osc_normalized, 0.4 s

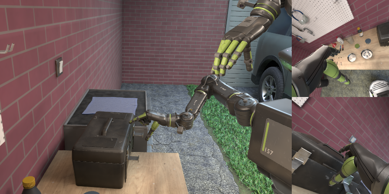R 416 -491 186, 68 -38 -63, 55 -31 78, 69, tips 17 -21 120, 23 90 128, 6 36 72, -10 34 63, -21 38 54. L 361 -14 559, 0 0 -100, -100 0 0, 96, tips 15 12 123, 21 -106 124, 4 -106 125, -13 -107 122, -28 -104 102. Camera 868 496 701, -42 -85 -32, -90 43 3

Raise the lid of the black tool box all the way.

[0.018, 0.006, 0.005, -0.014, -0.016, -0.001, -0.44, 0.000, 0.000, 0.000, 0.000, 0.000, 0.000, 0.000, 0.000, 0.000, 0.000, 0.000, 0.000, 0.000, 0.000, 0.000, -0.003, 0.002, 0.001, 0.000, 0.000, 0.000, -1.00, 0.000, 0.000, 0.000, 0.000, 0.000, 0.000, 0.000, 0.000, 0.000, 0.000, 0.000, 0.000, 0.000, 0.000, 0.000]
